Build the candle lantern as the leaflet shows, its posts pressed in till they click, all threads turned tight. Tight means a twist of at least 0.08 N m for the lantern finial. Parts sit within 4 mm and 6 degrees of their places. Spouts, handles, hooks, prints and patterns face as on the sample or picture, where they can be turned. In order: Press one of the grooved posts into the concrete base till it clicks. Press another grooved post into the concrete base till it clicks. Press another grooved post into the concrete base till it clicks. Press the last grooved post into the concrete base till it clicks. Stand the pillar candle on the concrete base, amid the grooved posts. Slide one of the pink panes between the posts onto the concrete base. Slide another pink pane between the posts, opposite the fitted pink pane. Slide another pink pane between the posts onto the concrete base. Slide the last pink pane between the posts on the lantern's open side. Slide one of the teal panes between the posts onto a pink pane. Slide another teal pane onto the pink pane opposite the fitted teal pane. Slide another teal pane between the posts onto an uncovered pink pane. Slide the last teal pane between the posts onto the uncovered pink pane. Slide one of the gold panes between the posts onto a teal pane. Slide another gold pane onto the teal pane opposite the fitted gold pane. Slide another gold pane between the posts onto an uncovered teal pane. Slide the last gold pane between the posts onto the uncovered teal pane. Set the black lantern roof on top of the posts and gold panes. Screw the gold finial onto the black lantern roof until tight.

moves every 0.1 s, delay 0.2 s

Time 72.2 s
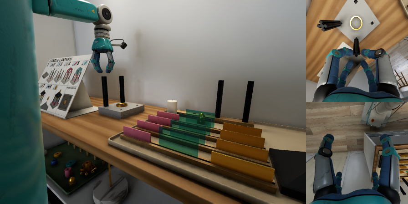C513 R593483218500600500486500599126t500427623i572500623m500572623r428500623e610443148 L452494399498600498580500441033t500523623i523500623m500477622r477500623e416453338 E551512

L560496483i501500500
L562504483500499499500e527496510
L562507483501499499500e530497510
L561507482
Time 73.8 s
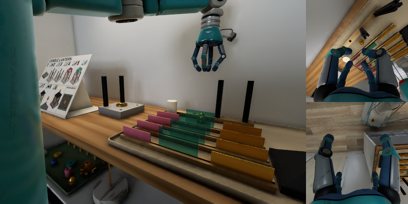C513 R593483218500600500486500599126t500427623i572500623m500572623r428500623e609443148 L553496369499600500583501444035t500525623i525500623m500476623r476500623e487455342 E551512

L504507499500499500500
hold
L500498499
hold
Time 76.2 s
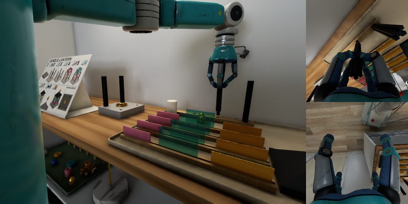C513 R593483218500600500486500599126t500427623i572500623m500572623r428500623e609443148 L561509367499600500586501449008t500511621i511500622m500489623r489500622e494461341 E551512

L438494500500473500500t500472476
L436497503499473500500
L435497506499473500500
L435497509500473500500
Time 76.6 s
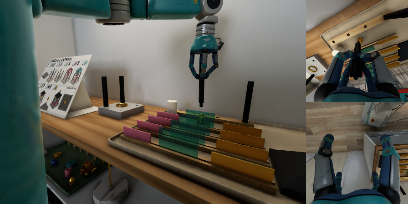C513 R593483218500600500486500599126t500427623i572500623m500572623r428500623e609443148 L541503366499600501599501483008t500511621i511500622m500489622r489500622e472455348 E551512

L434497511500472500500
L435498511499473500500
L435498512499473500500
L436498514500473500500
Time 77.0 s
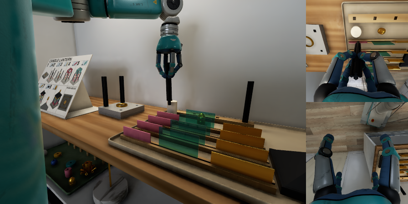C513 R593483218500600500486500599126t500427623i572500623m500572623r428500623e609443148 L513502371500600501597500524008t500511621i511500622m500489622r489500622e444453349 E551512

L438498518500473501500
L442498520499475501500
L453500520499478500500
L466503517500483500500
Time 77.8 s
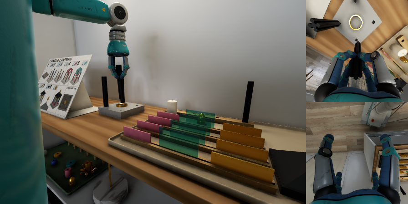C513 R593483218500600500486500599126t500427623i572500623m500572623r428500623e610443148 L470504385500600499560501580008t500511621i511500622m500489622r489500622e415453338 E551512

L499506499
L499502500
L500499500
hold
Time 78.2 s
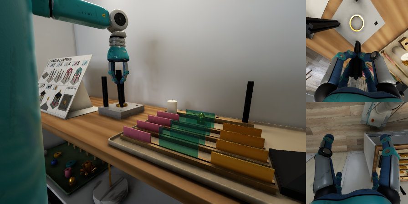C513 R593483218500600500486500599126t500427623i572500623m500572623r428500623e609443148 L470508384499600500559501580008t500511621i511500622m500489622r489500622e414453338 E551512

hold
hold
L500499500499500501500
L500501500498499502500t500472477i460499457m500540455r539499458
L500501500498499502500
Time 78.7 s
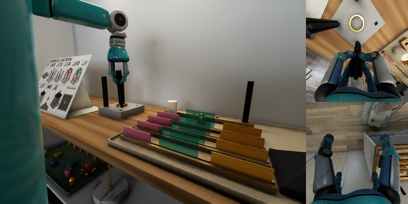C513 R593483218500600500486500599126t500427623i572500623m500572623r428500623e609443148 L470508385499600500559501580008t500511621i511500622m500489622r489500622e414453338 E551512

L499501499498500502500
L499501499
L499501500
L500501500
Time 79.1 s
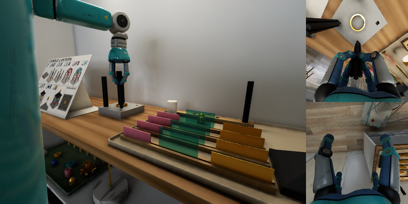C513 R593483218500600500486500599126t500427623i572500623m500572623r428500623e609443148 L470509385496600497559505581008t500511621i511500622m500489622r489500622e416454339 E551512

L500501499
L499501499
L499502500
L499504500
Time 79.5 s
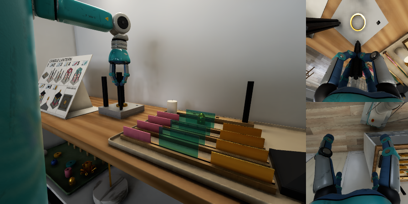C513 R593483218500600500486500599126t500427623i572500623m500572623r428500623e609443148 L470510385496600496559505581008t500511621i511500622m500489622r489500622e417454339 E551512

L500504500
L500502499
hold
hold
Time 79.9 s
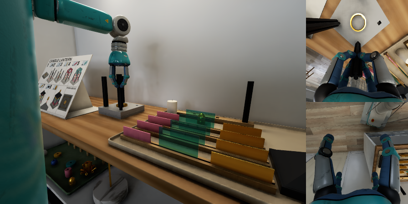C513 R593483218500600500486500599126t500427623i572500623m500572623r428500623e609443148 L470512385496600496559505581008t500511621i511500622m500489622r489500622e417454339 E551512

Lt500473478i460499457r539499459
L499500500
L499504500
L499509500
L500512499
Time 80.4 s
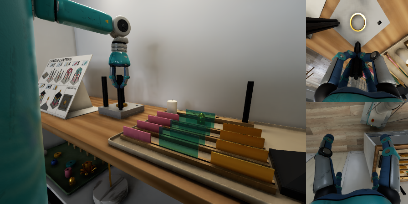C513 R593483218500600500486500599126t500427623i572500623m500572623r428500623e609443148 L470513385496600496559505581008t500511621i511500622m500489622r489500622e417454339 E551512

L499513499
L499513500
L499512500t500471475i460500458m500540457
hold
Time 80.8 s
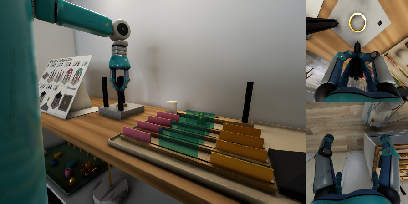C513 R593484218500600500486500599126t500427623i572500623m500572623r428500623e609444149 L470515385497600497559504581008t500511621i511500622m500489622r489500621e417455340 E551512

hold
L499507500
L499503500
L499499500
L499496500
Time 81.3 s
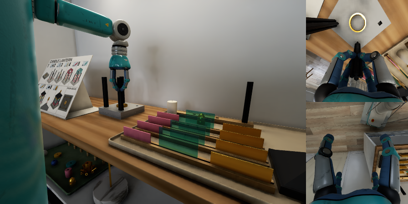C513 R593484218500600500486500599126t500427623i572500623m500572623r428500623e609444149 L470515385497600497559504581008t500511621i511500622m500489622r489500621e417455340 E551512

hold
L500496499
hold
hold
L499497500t500484490i475500483m500525482r525500483
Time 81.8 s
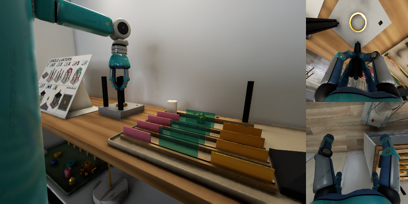C513 R593483218500600500486500599126t500427623i572500623m500572623r428500623e609443148 L470515385496600496559505581008t500511621i511500622m500489622r489500622e417454339 E551512

L499499500t500501500i499500500m500501500r501500500
Lt500501500i501500500m500499500r499500500
L500497500t500502500i502500500m500498500r498500500
L500488499t500503499i503500499m500497499r498500499
L499477499t500508500i509500499m500491499r492500499
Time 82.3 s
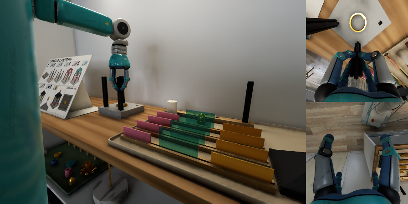C513 R593483218500600500486500599126t500427623i572500623m500572623r428500623e609443148 L470514385496600497559505581013t500513622i513500623m500487623r487500623e417455340 E551512

L499466499t500510501i512500500m500488500r490500500
L500461499i509500501m500491501r491500501
L500467499t500504501
L499476500t500502501
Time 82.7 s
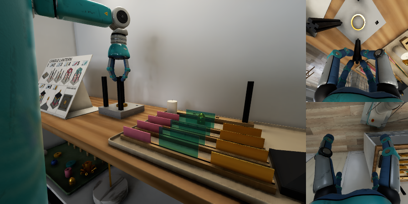C513 R593483218500600500486500599126t500427623i572500623m500572623r428500623e609443148 L470503385496600497559505581030t500522622i522500622m500478623r479500622e417453339 E551512

L499487500
hold
Lr499500500
hold
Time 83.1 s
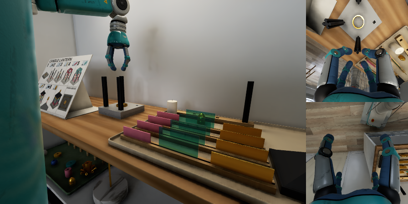C513 R593483218500600500486500599126t500427623i572500623m500572623r428500623e609443148 L470495385496600497559505581036t500525623i524500623m500476623r476500623e417452339 E551512

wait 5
B499500495
B498500484
L499499499 B497500471
L500499499 B496499468
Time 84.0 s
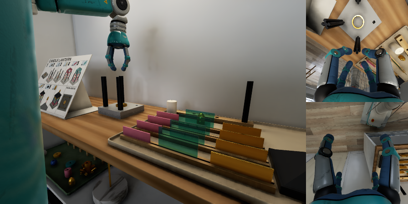C513 R593483218500600499486500599126t500427623i572500623m500572623r428500623e610443149 L470495385496600497559505581036t500525623i524500623m500476623r475500623e417452339 E551512

B497498479
L499499500
hold
hold
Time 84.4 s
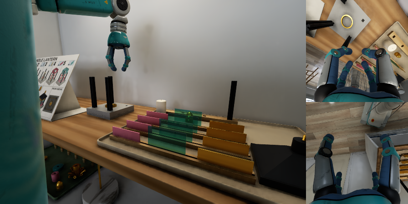C513 R593483218500600500486500599126t500427623i572500623m500572623r428500623e609443148 L470495385496600497559505581036t500525623i524500623m500476623r475500623e417452339 E551512

hold
hold
L510497498 B500500500
L522494494500499500500
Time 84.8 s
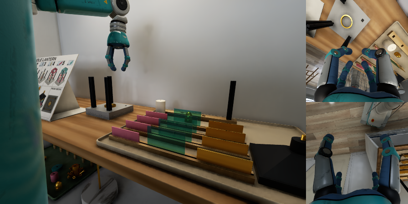C513 R593483218500600500486500599126t500427623i572500623m500572623r428500623e609443148 L470495385496600497559505581036t500525623i524500623m500476623r475500623e417452339 E551512

L538495491
L550498489501498499500
L558500488501498499500
L562501486501498499500
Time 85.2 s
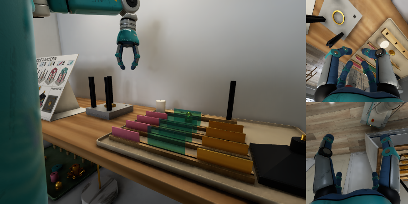C513 R593483218500600500486500599126t500427623i572500623m500572623r428500623e609443148 L482494382496600497558505581036t500525623i524500623m500476623r475500623e423453342 E551512

L563502485501498499500
L563501486501498499500
L562501486500498499500e554500505
L562502486500498499500
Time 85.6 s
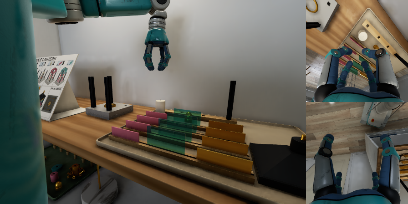C513 R593483218500600500486500599126t500427623i572500623m500572623r428500623e609443148 L509495376497600498555503583036t500525623i524500623m500476623r475500623e442454349 E551512

L562502486501498499500
L562502486501498499500
L562501486501498499500
L561502486501498499500
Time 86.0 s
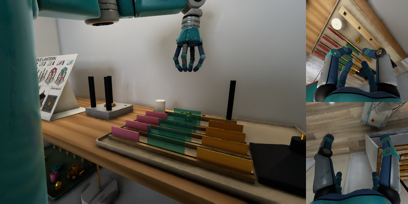C513 R593483218500600500486500599126t500427623i572500623m500572623r428500623e609443148 L537496369498600499553502585036t500525623i524500623m500476623r475500623e467455349 E551512

L556502487501498499500
L549503489
L533506492501499499500
L516510496
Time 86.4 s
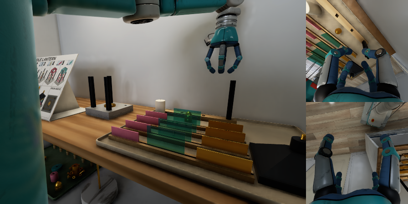C513 R593483218500600500486500599126t500427623i572500623m500572623r428500623e609443148 L563498364499600499550501586036t500525623i524500623m500476623r475500623e494456339 E551512

L505507500501499500500
L501502500
hold
hold
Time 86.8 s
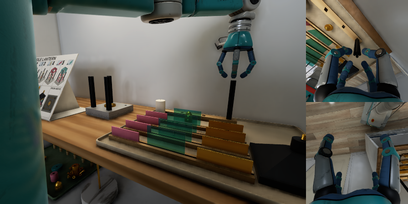C513 R593483218500600500486500599126t500427623i572500623m500572623r428500623e609443148 L570501362499600500549500587036t500525623i524500623m500476623r475500623e506459331 E551512

hold
hold
L499509499t500499500i499500500m500502500r501500500
L498519499t500495499i493500498m500508498r507500498
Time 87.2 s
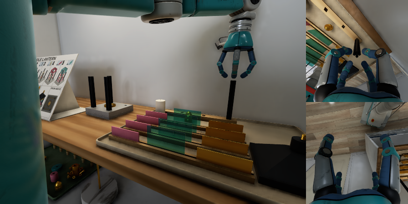C513 R593483218500600500486500599126t500427623i572500623m500572623r428500623e609443148 L570501362499600501549500587036t500525623i524500623m500476623r475500623e506459331 E551512

L498526500t500497500i497500500m500504500r503500500
L499526500t500496500i496500500m500505500r504500500
L500522499t500496501i497500501m500503501r502500501
L500515499t500496500i496500500m500504500r503500500
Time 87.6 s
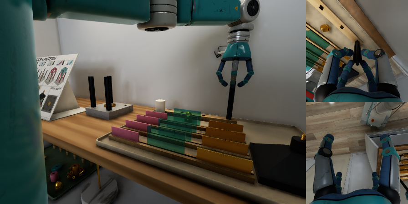C513 R593483218500600500486500599126t500427623i572500623m500572623r428500623e609443148 L570510362499600501549500587028t500521623i521500622m500480623r479500622e504462334 E551512

L499507500t500495500i495500500m500505500r504500500
Lt500495500i495500500m500505500r504500500
Lt500495500i495500500m500505500r504500500
Lt500495500i495500500m500505500r504500500
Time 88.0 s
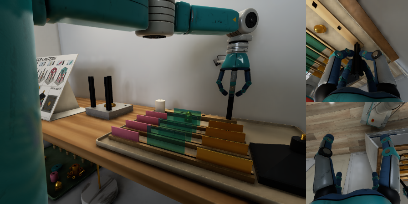C513 R593483218500600500486500599126t500427623i572500623m500572623r428500623e609443148 L570516362499600501549500587018t500516623i517500623m500484623r482500623e503466335 E551512

Lt500498500i495500500m500502500r504500500
Lt500500499i495500500m500501499r504500500
Lt500495497i494500497m500508496r505500497
L499498499t500488494i486500491m500517491r514500492
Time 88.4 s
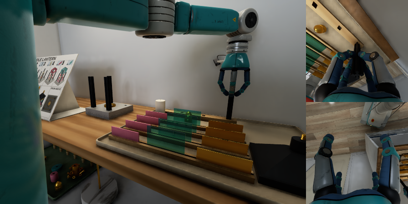C513 R593483218500600500486500599126t500427623i572500623m500572623r428500623e609443148 L570516362499600501549500587013t500513624i512500624m500487624r485500623e503466335 E551512

Lt500482491i478500485m500525485r522500486
Lt500483490i477500484m500525484r522500486
hold
hold
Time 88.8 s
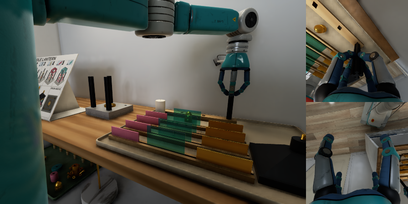C513 R593483218500600500486500599126t500427623i572500623m500572623r428500623e609443148 L570516362499600501549500587010t500512623i511500623m500488623r488500622e503466335 E551512

L500489500t500476482i467500472m500534471r531500475
L499479500t500469473i460500457m500542456r539500461
L495470500t500468472i460500456m500542455
L488466504
L472468511499501499500t500469473i460500456
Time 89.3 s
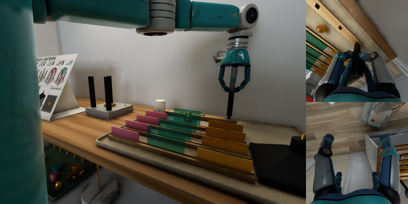C513 R593483218500600500486500599126t500427623i572500623m500572623r428500623e609443148 L570512362499600500549500587008t500511622i511500622m500489623r489500621e504464334 E551512

L456475517
L445484522
L443491522
L443494523500501500500
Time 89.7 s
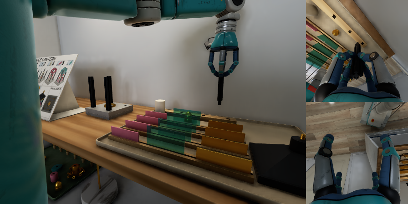C513 R593483218500600500486500599126t500427623i572500623m500572623r428500623e609443148 L559499367500600500550500587008t500511622i511500622m500489623r489500621e492457341 E551512

L442496523
L442497523
L443496523
L443496522500501501500
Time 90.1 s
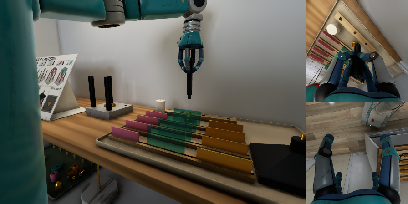C513 R593483218500600500486500599126t500427623i572500623m500572623r428500623e609443148 L534497377500600500551500586008t500511622i511500622m500489623r489500621e468456349 E551512

L443496522
L443496523500501500500
L443497523e465496494
L443497523
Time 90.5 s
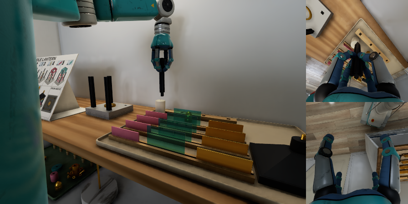C513 R593483218500600500486500599126t500427623i572500623m500572623r428500623e609443148 L509496388500600500551500586008t500511622i511500622m500489623r489500621e449456350 E551512

L443498523
L446503521
L454508518500501500500
L472515511
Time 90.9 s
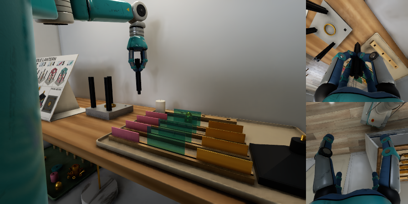C513 R593484218500600500486500599126t500427623i572500623m500572623r428500623e609443148 L484496399500600499552501585008t500511622i511500622m500489623r489500621e435455347 E551512

L489520504
L498518501
L500513500
L500510499
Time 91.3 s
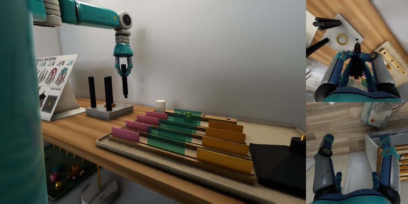C513 R593484218500600500486500599126t500427623i572500623m500572623r428500623e609443148 L471503404500600499553501585008t500511622i511500622m500489623r489500621e429457346 E551512

L500509499
hold
hold
hold
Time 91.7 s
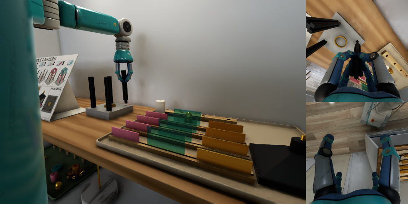C513 R593484218500600500486500599126t500427623i572500623m500572623r428500623e609443148 L471508404500600499553501585008t500511622i511500622m500489623r489500621e428458346 E551512

L500499500501500501500
L500500500501500502500t501469473i460500455m501541456r538500462
L500501500501500502500
L500501500501500502500t501469473m501541456
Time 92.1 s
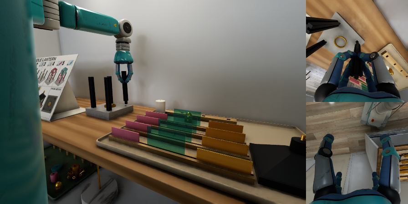C513 R593484218500600500486500599126t500427623i572500623m500572623r428500623e609443148 L471509404499600500553501585008t500511622i511500622m500489623r489500621e428458346 E551512

Lt501469473m501541456
L499500499t501469473m501541456
L499500499t501469473m501541456
L499501500t501469473m501541456
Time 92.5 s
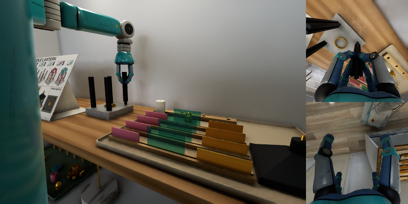C513 R593484218500600500486500599126t500427623i572500623m500572623r428500623e609443148 L471510404497600501553501585008t500511622i511500622m500489623r489500621e429458346 E551512

L499501500t501469473m501541456
L500502500t501469473m501541456
L500504499t501469473m502541456
L499505499t501469473m502541456
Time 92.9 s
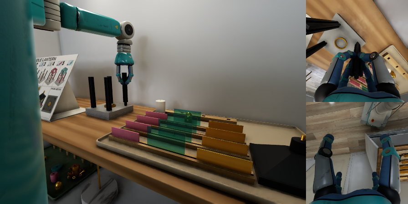C513 R593484218500600500486500599126t500427623i572500623m500572623r428500623e609443148 L471510404497600501553501585008t500511622i511500622m500489623r489500621e429459346 E551512

Lt501469473m502541456
Lt501469473m502541456
Lt501469473m502541456
Lt501469473m502541456
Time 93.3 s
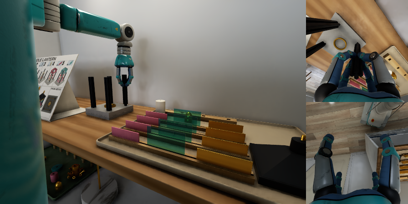C513 R593484218500600500486500599126t500427623i572500623m500572623r428500623e609443148 L471513404497600501553501585008t500511622i511500622m500489623r489500621e428459346 E551512

L500499500t501469473m502541456
L500504500t501469473m502541456r538500463
L500510499t501469473m502541456
L499512499t501469473m502541456
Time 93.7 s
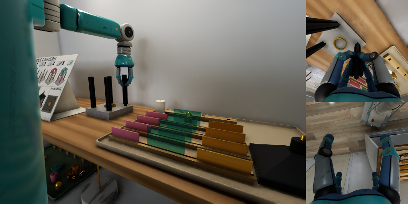C513 R593484218500600500486500599126t500427623i572500623m500572623r428500623e609443148 L471513404497600501553501585008t500511622i511500622m500489623r489500621e428459346 E551512

L498513499t501469473m502541456
L498513500t501469473m502541457
L499512500i460500458m500541456r538500461
hold
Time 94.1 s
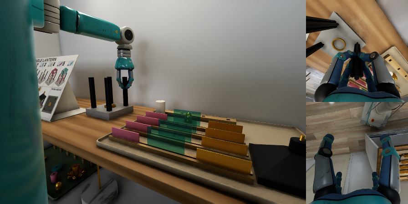C513 R593484218500600500486500599126t500427623i572500623m500572623r428500623e609444149 L471515405498600502552499585008t500511622i510500622m500489622r489500621e428460347 E551512

hold
L499507500
L499503500
L499499500
